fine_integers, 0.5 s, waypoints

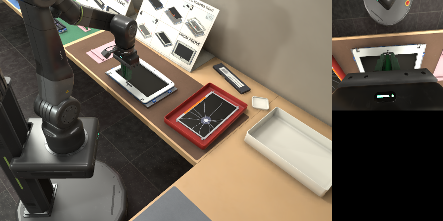R 290 216 81, -1 0 -100, -67 74 0, 17. Base. Camera 370 -765 900, 7 69 -72, 100 -4 5
29009,21579,8094,11339,-29244,-20,1696,0,0,0

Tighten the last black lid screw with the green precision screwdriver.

28940,21554,7408,-5867,-30691,-128,0,2,4,2
